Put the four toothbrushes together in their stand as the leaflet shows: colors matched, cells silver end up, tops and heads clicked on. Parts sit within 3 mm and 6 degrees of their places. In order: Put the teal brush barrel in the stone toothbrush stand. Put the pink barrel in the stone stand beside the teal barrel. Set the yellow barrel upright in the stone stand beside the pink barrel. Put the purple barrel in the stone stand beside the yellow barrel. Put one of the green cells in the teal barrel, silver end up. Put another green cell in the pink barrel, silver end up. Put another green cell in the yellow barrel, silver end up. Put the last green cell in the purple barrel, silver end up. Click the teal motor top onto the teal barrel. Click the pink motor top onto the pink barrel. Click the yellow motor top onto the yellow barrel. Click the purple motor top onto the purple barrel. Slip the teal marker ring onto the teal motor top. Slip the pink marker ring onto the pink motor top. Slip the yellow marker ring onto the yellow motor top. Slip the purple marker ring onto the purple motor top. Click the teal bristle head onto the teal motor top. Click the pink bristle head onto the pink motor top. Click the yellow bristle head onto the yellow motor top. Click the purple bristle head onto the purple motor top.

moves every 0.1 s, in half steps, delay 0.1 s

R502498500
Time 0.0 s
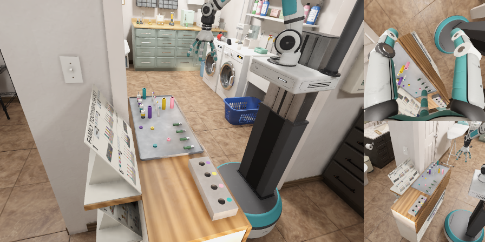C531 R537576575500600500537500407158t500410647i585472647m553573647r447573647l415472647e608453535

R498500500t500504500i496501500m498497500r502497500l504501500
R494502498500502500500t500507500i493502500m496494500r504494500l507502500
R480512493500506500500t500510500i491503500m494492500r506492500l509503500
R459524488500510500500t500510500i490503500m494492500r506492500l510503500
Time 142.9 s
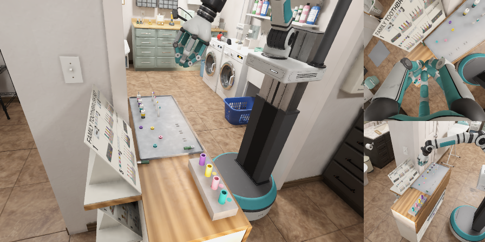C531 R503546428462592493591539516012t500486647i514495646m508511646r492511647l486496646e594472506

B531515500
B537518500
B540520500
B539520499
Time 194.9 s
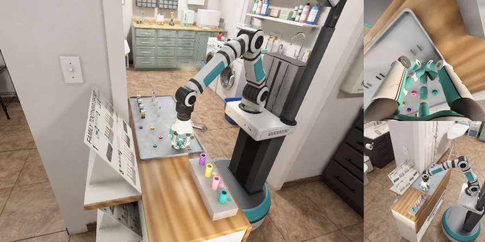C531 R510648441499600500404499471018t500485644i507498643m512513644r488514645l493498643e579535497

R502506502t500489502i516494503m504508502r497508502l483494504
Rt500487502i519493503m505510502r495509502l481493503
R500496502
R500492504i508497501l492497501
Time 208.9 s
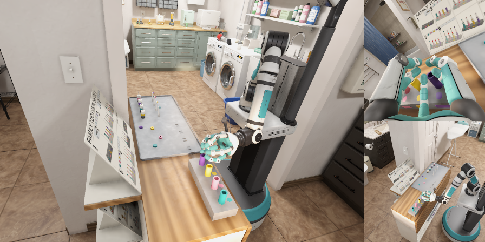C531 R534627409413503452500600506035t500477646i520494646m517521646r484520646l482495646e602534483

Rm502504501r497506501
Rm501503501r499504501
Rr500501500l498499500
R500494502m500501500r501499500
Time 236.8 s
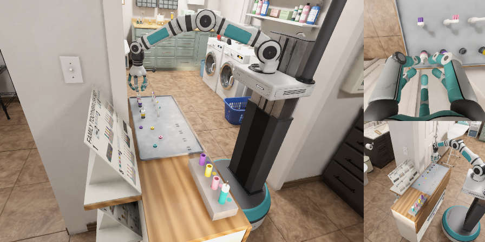C531 R441630553500600500435500424038t500473646i526491646m516522646r484522646l474491646e532524540

R502540502
R504550500
R502546500
R502530500
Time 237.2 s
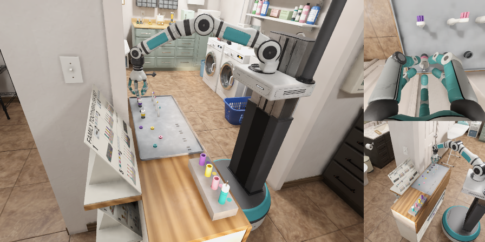C531 R441640553500600500435500424038t500473646i526491646m516522646r484522646l474491646e530531540

R504512500
hold
R502498500
hold
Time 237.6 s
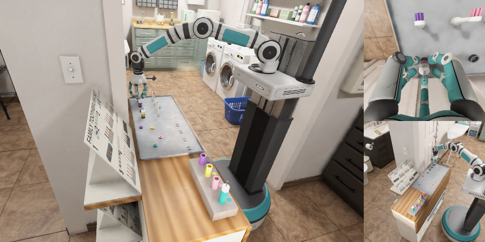C531 R441643553500600500435500424038t500473646i526491646m516522646r484522646l474491646e530531540

hold
Rm500499500r500499500
Rt500504500i496501500m498497500r502497500l503501500
hold
Ri496502500m497497500r502497500l503501500
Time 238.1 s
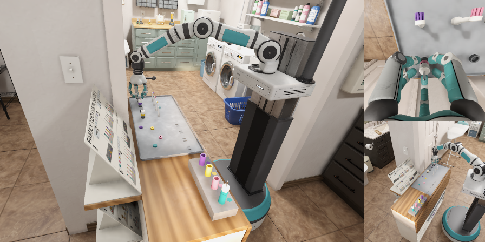C531 R441643553500600500435500424036t500474646i525492646m515521646r485522646l475491646e530532540

Rt500504500i496502500m497497500r502496500l504501500
Ri496502500m497497500
Rt500504500i496501500m498496500r502496500l504501500
Rt500504500i496501500m498496500r503497500l504502500
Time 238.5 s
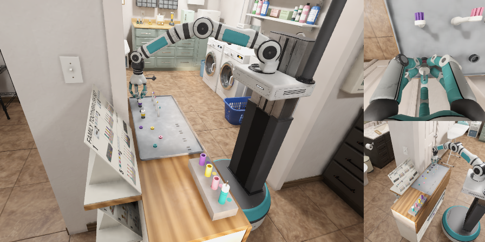C531 R441643553500600500435500424027t500479646i520494646m512517646r487518646l479493646e530532540

Rt500504500i496501500m498496500r503497500
Rt500502500i495501500m499498500r503496500l504502500
Rt500499500i500500499m500500499r499500500l502501500
Rt500509495i487504492m491488492r508489492l512504493
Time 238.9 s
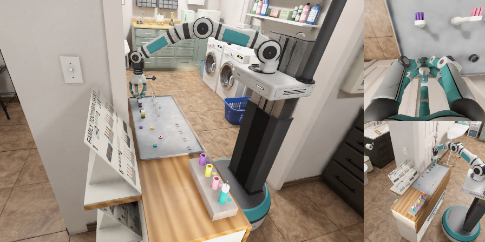C531 R441643553500600500435500424021t500482647i517494647m511515647r489515647l482494647e530532540

Rt500519489i475508482m483477482r516478482l524508483
Rt500520488i473509481m483477481r517478481l526508481
R502496498t500517490i476508485m485479484r515480485l523507485
R502492498m485480484
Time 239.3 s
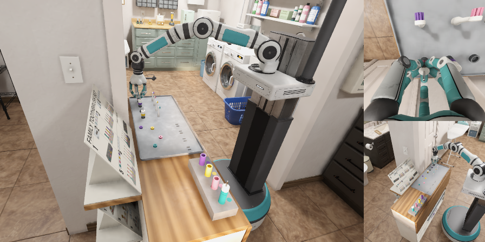C531 R441643553500600500435500424017t500483646i516495646m510513646r490514646l484495645e530532540

R502482500
R504458498i477508484r515481484
R509434489
R520422467
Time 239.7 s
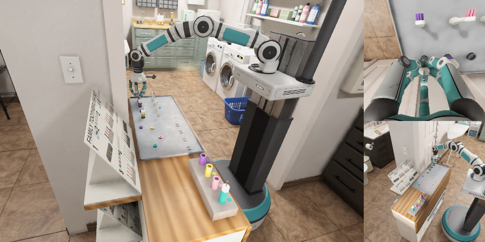C531 R441639553500600500435500424018t500483646i516495646m510513646r490514646l484494646e531528540

R533424444
R544438427t500518489i475508483m484478483r516480483l524508483
R549456417t500520487i472509479m482476479r518477480l527509480
R551470411t500521486i471510478m482475478r519476478l528510479
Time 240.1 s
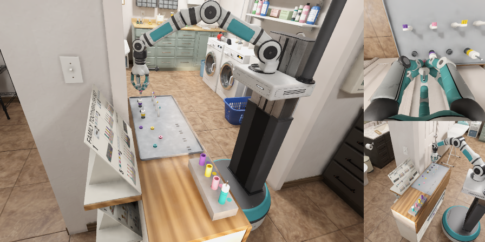C531 R447623542500600500435500424017t500483646i515495646m510513646r490514646l484494645e536511534

R551480409t500523485i470510476m481474476r520475476l530510477
R553486407t500523485i468511475m480473475r521474475l531510476
R555490407
R553492409
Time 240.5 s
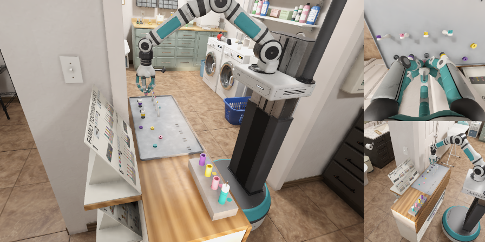C531 R460619519500600500435500424017t500484645i515495646m510513646r490514646l484495645e545497523

R553496409
R553496409
R553494409
R553494409
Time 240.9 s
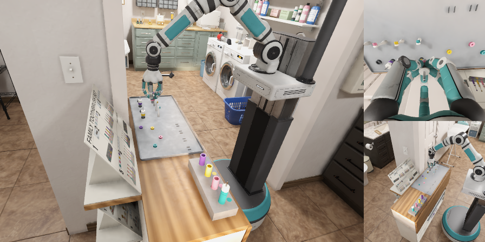C531 R470618501500600500435500424017t500484645i515495646m510513646r490514646l484495645e550492516

R553496411
R553496411
R553496409
R551494409
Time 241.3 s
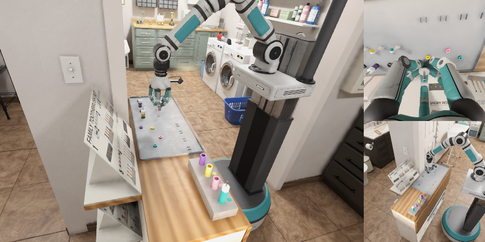C531 R482617481500600500435500424017t500484645i515495646m510513646r490514646l484495645e556488507

R553494411
R553496411
R553496411
R553494411
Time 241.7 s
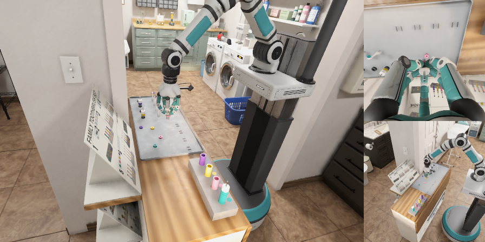C531 R496617458500600500435500424017t500484645i515495646m510513646r490514646l484495645e563486495

R551494411
R551494411
R551496411
R553496411
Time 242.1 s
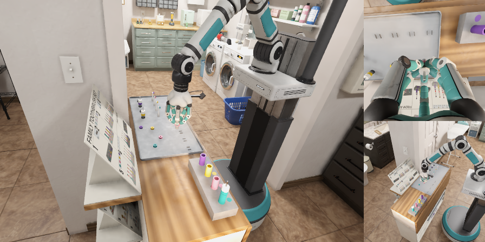C531 R506616440500600500435500424017t500484645i515495646m510513646r490514646l484495645e567487489

R553496411
R551494411
R551494411
R553494411
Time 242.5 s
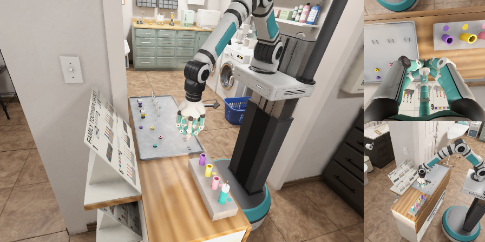C531 R519615417500600500435500424017t500484645i515495646m510513646r490514646l484495645e573491477

R553494411
R551496411
R551494411
R553494411i469510475m479473475r522475475
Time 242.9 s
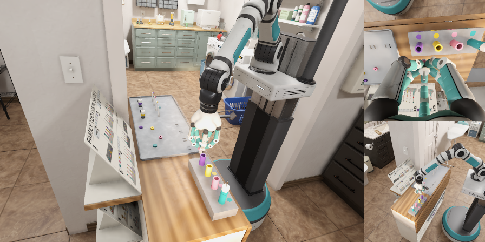C531 R529615400500600500435500424017t500484645i515495646m510513646r490514646l484495645e577495470

R551498413
R540516431
R527530454
R515526479
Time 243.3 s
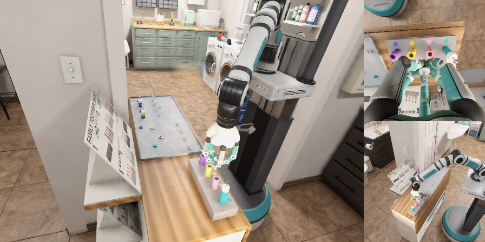C531 R541617380500600500435500424017t500484645i515495646m510513646r490514646l484495645e581506459

R506514496
hold
R500500504
hold
